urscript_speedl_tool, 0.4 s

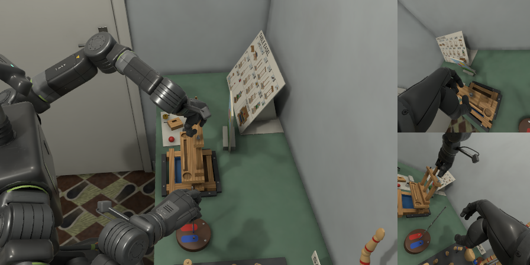R -36 711 437, 28 91 32, 60 -42 68, 46, tips 15 16 124, 24 77 125, 6 77 125, -10 40 66, -21 39 59. L -6 717 730, 2 100 -2, -55 -1 -83, 11, tips 17 -28 107, 18 -66 108, 7 -43 74, -10 -40 66, -21 -39 59. Base. Camera 1021, 0 71 71, 100 0 0

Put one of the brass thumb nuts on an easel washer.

speedl(in_tool([0.000, 0.000, 0.000, 0.00, 0.00, 0.00]), a=5) # right
rq_move(134) # right
set_thumb([0.000, 0.000, 0.000]) # right
set_index([0.000, 0.000, 0.000]) # right
set_middle([0.000, 0.000, 0.000]) # right
set_ring([0.000, 0.000, 0.000]) # right
set_little([0.000, 0.000, 0.000]) # right
speedl(in_tool([0.001, -0.001, -0.008, 0.00, 0.00, 0.00]), a=5) # left
rq_move(225) # left
set_thumb([0.000, 0.000, 0.000]) # left
set_index([0.000, 0.000, 0.000]) # left
set_middle([0.000, 0.000, 0.000]) # left
set_ring([0.000, 0.000, 0.000]) # left
set_little([0.000, 0.000, 0.000]) # left
set_base([0.000, 0.000, 0.000])
